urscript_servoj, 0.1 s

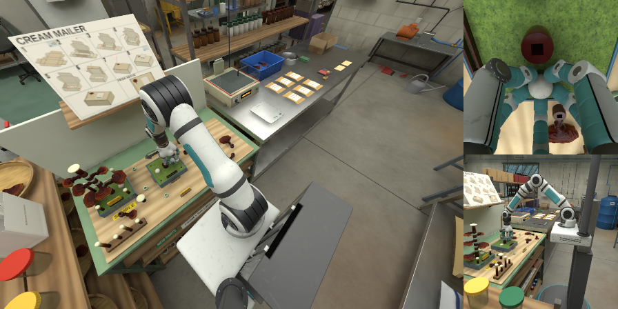R joints 2 42 100 0 38 60, 607 -15 76, 0 0 -100, 47 -88 0, 25, tips 0 -20 146, 19 -6 146, 12 16 146, -12 17 146, -20 -7 146. Torso joints 720. Base. Camera -8 133 856, 39 -44 -81, -74 -67 0
servoj([0.0288, 0.7336, 1.7437, -0.0013, 0.6618, 1.0500])
rq_move(214)
set_thumb([0.000, -0.020, 0.146])
set_index([0.019, -0.006, 0.146])
set_middle([0.012, 0.016, 0.146])
set_ring([-0.012, 0.017, 0.146])
set_little([-0.020, -0.007, 0.146])
set_torso([0.720])
set_base([0.000, 0.000, 0.0000])

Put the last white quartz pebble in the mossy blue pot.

servoj([0.0286, 0.7439, 1.7431, -0.0010, 0.6499, 1.0509])
rq_move(237)
set_thumb([0.000, -0.020, 0.145])
set_index([0.018, -0.006, 0.145])
set_middle([0.011, 0.016, 0.145])
set_ring([-0.012, 0.016, 0.145])
set_little([-0.019, -0.006, 0.145])
set_base([0.000, 0.000, -0.0002])
